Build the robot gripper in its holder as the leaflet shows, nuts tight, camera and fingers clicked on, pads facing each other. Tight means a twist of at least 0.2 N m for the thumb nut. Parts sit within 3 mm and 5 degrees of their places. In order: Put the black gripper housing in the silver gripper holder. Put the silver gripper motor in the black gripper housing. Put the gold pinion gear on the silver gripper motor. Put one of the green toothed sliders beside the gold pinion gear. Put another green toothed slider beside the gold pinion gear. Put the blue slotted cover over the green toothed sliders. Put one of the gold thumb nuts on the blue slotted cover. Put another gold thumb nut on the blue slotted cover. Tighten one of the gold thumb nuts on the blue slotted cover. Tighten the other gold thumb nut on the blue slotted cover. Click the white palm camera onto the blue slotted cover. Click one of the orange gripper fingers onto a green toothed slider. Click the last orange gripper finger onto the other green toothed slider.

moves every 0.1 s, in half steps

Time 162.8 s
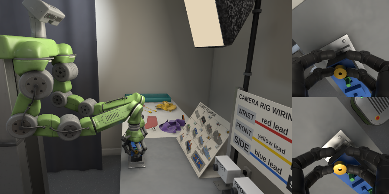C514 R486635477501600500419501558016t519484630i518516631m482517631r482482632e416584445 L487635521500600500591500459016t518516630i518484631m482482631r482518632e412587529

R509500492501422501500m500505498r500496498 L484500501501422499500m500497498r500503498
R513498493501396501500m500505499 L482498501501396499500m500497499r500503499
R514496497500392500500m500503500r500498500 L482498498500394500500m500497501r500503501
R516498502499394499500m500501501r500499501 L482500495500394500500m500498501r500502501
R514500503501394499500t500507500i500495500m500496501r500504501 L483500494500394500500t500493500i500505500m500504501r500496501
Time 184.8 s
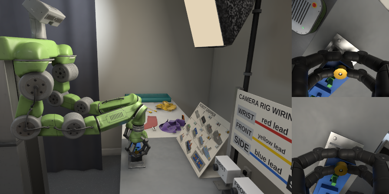C514 R491636476500600500410500456003t519487627i518507625m482518630r482483630e420582446 L482636520500600500580500560004t518512628i518493626m482483630r482518630e406585529

R482498495500606500500r500501501 L514498506500606500500m500501501
R483500500499608501500 L514500503500608500500m500502500
R483500502501606501500m500497499 L514500500499606499500r500496499
R483500505500606500500m500496499r500503500 L513500496500606500500i500499500m500503499
R487500504499574501500t500496500i500505500m500500498r500499499e496488501 L509500495500574500500t500504500i500495500m500499499r500501499e516522496
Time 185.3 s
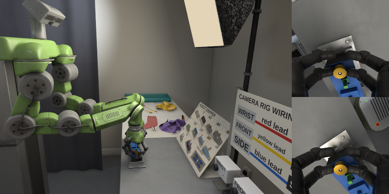C514 R487636477501600500415501552016t519484630i518516630m482518632r482482632e416578444 L486636521499600500594501465016t518516631i518485631m482482632r482518631e412588529

R499500499500492500500t500494500i500507500m500504498r500496499 L497500500501492499500t500507500i500493500m500496498r500504499
R509498495500422500500m500505498r500495498 L487498504501422499500t500506500m500495498r500505499
R513498493500396500500m500505499 L482498501500396500500m500495499
R516498496500394500500m500502501r500498500 L480498500500394500500m500498500
R514498500500394500500m500501501 L483500497500394500500m500500501
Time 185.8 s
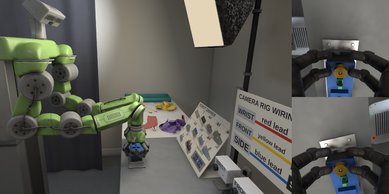C514 R489636476500600500400500509029t519478630i518522630m482522630r482477630e419581445 L484636521500600500599500511029t518523631i518478631m482477630r482522630e409587529

R513498505500394500500t500506500i500496500m500496501r500504501 L485500493500392500500t500493500i500505500m500504501r500496500
R513500507500394500500i500495500m500495500 L485498490500392500500t500494500
R510498507500410500500i500495500m500495500r500505500 L489498491500412500500i500505500m500505500r500495500
R504498504501452499500t500499500i500499500m500499500r500502500 L493500496500454500500t500502500i500501500m500501500r500499500
R497498500501504499500t500499499i500496498m500495498r500504498 L497500500500504500500t500499498i500506497m500507497r500494497
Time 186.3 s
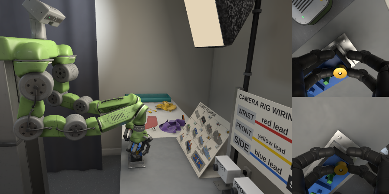C514 R492636477500600500432500427019t519483630i518518630m482520631r482481631e422584447 L481636519500600500552500585019t518517631i518483631m482481631r482519631e405583529

R492498494500558500500t500504497i500490495m500489494r500510495 L504498504500558500500t500494496i500512493m500513493r500487493
R487500493500594500500t500509495i500484491m500482490r500516491 L510498510500594500500t500490494i500516490m500517490r500483490
R483500494500606500500i500488493 L511498509500606500500t500493497i500510494m500514492r500485492
R482498495500606500500t500503499i500496498m500486493r500512494 L513498505500606500500t500499500i500502500m500511494r500488494
R482496498500606500500t500495505i500511507m500498501r500500501 L514496503499606499500t500506505i500488508m500501502r500498502
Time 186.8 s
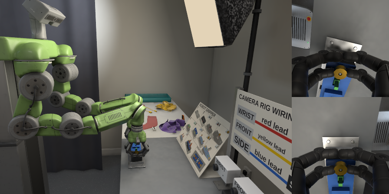C514 R489636476500600500400500496000t519490626i518504623m482517630r482483629e418581445 L484637521499600500597501523000t518510626i518496623m482483629r482517629e408586529

R483496502500606500500t500494505r500501502 L514496500499606499500
R484498507500606500500 L513498496501606499500
R489500505499574501500t500494501i500508502m500501500r500498500 L509500495501572499500t500505501i500492502m500498500r500501500e516518496
R499502499499492501500t500493500i500508501m500505499r500495499 L497500500500490500500t500507501i500492501m500495500r500504500
R507502493500422500500m500506499r500494499 L487500504500422500500m500494499r500505499
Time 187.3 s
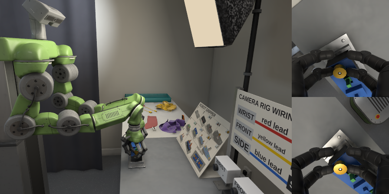C514 R487636477500600499417501555022t519481630i518519630m482519631r482480631e417578445 L487636521499600500593500463022t518519631i518481631m482480631r482519631e412590529

R513498493501396501500r500495499 L483500502500396500500t500504500i500496500r500505499
R514498495500392500500m500502500r500498500 L480500500500394500500m500498499r500503499
R514498500500392500500 L482498495500394500500m500501500r500501500
R513498505500394500500t500506500i500495500m500496500r500505500 L485498493500392500500t500493500i500505500m500505500r500495500
R513498507501394499500m500495500 L485500490500392500500t500494500r500495500
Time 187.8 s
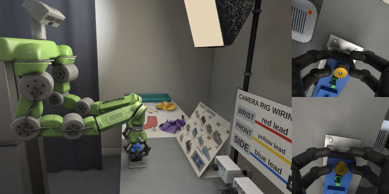C514 R491636476499600500408500460027t519479630i518522631m482523630r482477631e421583446 L482636520500600499582500557028t518522631i518478631m482478631r482523631e406585529

R510500507501410499500i500495500m500495500r500505500 L489500491500410500500i500505500m500505500r500495500
R504498504500452500500i500497500m500495500r500505500 L494498494500454500500t500502500i500501500m500501500r500499500
R499498499499504499500t500499499i500496498m500496498r500504498 L499498501500504500500t500499498i500506497m500507497r500493497
R492500494499558499500t500503497i500490495m500490495r500510495 L504498507500558500500t500494495i500513492m500514492r500486492
R486500491500592500500t500508495i500485491m500484490r500515491 L508498509500594500500t500490494i500517490m500518490r500482490
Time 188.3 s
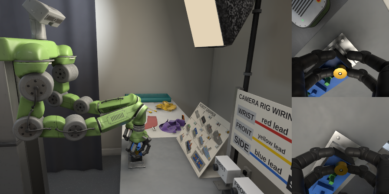C514 R492636477500600500419500441014t519484629i518514629m482518630r482483630e422584446 L482636519500600500567500574013t518516629i518487628m482482630r482518630e406584529

R483498494501606499500t500507496i500489493m500486492r500513492 L511498509500606500500t500493496i500510494m500515491r500485491
R482498495500608500500t500502499i500497498m500489494r500510494 L513496507500606500500t500499500i500502500m500512494r500488494
R480496500500606500500t500495505i500512508m500498502r500500502 L514496503500606500500t500506505i500488508m500501501r500499501
R482498504500606500500t500494505i500512508 L514498500499606499500r500499502
R484498507500606500500r500501502 L513498496499606499500t500504504m500502501
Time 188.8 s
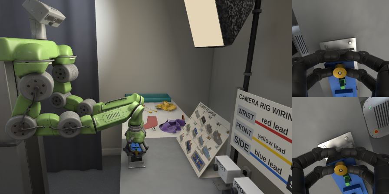C514 R487636476501600500407501536011t519486630i518512629m482518631r482482631e417579444 L486636521499600499599501483010t518514629i518488629m482481631r482518631e411588529

R489500505500574500500t500494501i500508502m500501500r500498501 L509500497501574499500t500506502i500492502m500499500r500502501
R500500500501492501500t500493500i500508500m500505499r500494500e499496501 L499500501501492499500t500507501i500492501m500495500r500505500e500508500
R510500493501422501500m500506499 L487500504500422500500m500495499r500506499
R514500495500394500500m500504499r500495499 L483500502499394499500r500506499
R514500497499392499500r500498500 L482500498500392500500
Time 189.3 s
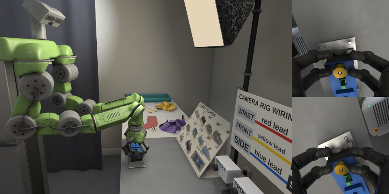C514 R488636476500600501402500519028t519478630i518522631m482523631r482477631e418579445 L485636521500600500600500500028t518522631i518478631m482477631r482523631e409588529

R514498500499392499500r500499500 L482500495500392500500m500500499r500501500
R514498503500394500500t500507500i500495500m500495500r500505500 L483498494500392500500t500494500i500505500m500505500r500495500
R513500507500394500500t500506500 L485498490500394500500r500495500
R510498507500410500500i500495500m500495500r500505500 L490498490500412500500i500505499r500495500
R504498504500452500500t500499500i500499500m500499500r500502500 L494500494500454500500m500504500r500495500
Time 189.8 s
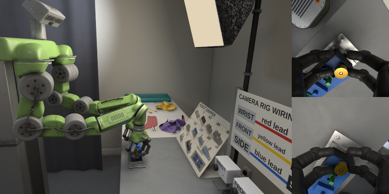C514 R492636477500600500423500436020t519483630i518519631m482520631r482480631e422583446 L481636519500600500562500578020t518517631i518482631m482480630r482521630e405584529

R499498499501504499500t500499499i500496498m500495498r500504498 L499500501499504501500t500501499i500504498m500503499r500496499
R492500494501558499500t500504496i500490494m500489494r500510494 L503500506499558501500t500497496i500510495m500510495r500490495
R485500493500594500500t500509494i500484491m500482490r500516490 L508498509500592500500t500492494i500515491m500515491r500485491
R483498494500606500500t500508496i500488493m500484491r500514492 L511498509500604500500t500493496i500512494m500513493r500486493
R482498498500606500500t500503499i500496498m500487493r500512494 L514498506500606500500t500498500i500504499m500510495r500489495
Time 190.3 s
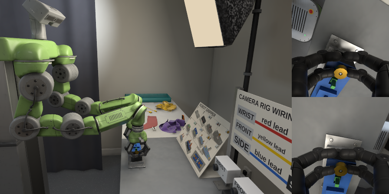C514 R490637476500600501403500476000t519490625i518505623m482517629r482483629e419581445 L483637521499600499590501543000t518510626i518496623m482484629r482517629e408586529

R482498501500606500500t500495505i500511508m500499501r500501502 L516498502500608497500t500505505i500488508m500500502r500498502
R482496504500608500500t500494505 L516496499500608497500i500488507
R484498507499608501500m500498501 L514498495500606500500t500504503
R489500505499574501500t500494501i500508501m500501500r500498500 L510500496500576500500t500505501i500492501m500499500r500501500
R499500499500496500500t500493501i500508500m500505500r500495500 L500502500500504500500t500508501i500492501m500495500r500506500
